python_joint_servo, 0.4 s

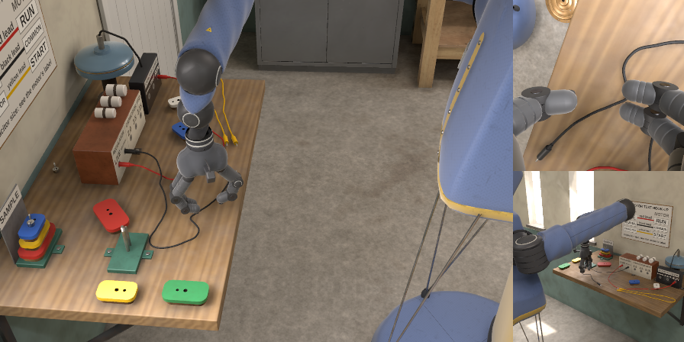R joints 102 1 -110 96 -69 10 154, 673 191 53, -1 0 -100, 86 51 -1, 43, tips 0 -33 159, 15 32 160, -15 35 170. Torso joints 628. Base. Camera 232 1197 1057, 23 -73 -64, -96 -27 -4
arm.servo_j([1.776, 0.021, -1.919, 1.674, -1.210, 0.174, 2.689])
arm.gripper.move(0.043)
arm.move_thumb(0.000, -0.033, 0.159)
arm.move_index(0.015, 0.032, 0.160)
arm.move_middle(-0.015, 0.035, 0.170)
torso.move(0.628)
base.move(0.000, 0.000, 0.000)

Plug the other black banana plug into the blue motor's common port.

arm.servo_j([1.775, 0.022, -1.918, 1.675, -1.208, 0.173, 2.689])
arm.gripper.move(0.047)
arm.move_index(0.015, 0.031, 0.160)
arm.move_middle(-0.015, 0.044, 0.176)
